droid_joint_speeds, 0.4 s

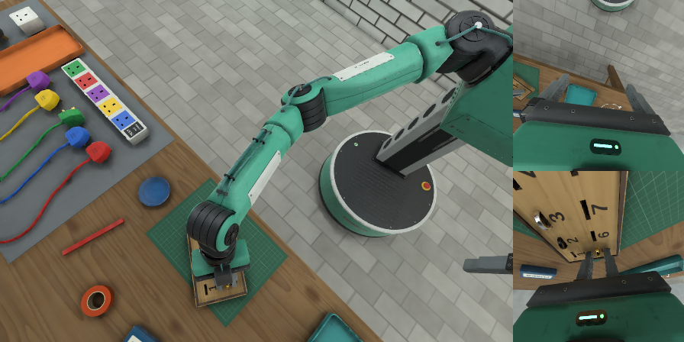R joints 70 36 -45 49 77 -80 -44, 827 -403 40, 35 36 -86, -72 69 0, 22. L joints 117 11 -93 80 -65 96 -111, 577 -31 273, 0 0 -100, 0 100 0, 110. Torso joints 458. Camera 786 -412 660, -34 -13 -93, -55 83 9

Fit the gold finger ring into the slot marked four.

[0.00, 0.00, 0.00, -0.01, 0.00, 0.00, -0.01, 0.96, 0.00, 0.00, 0.00, 0.00, 0.00, 0.00, 0.00, 0.00, 0.000]
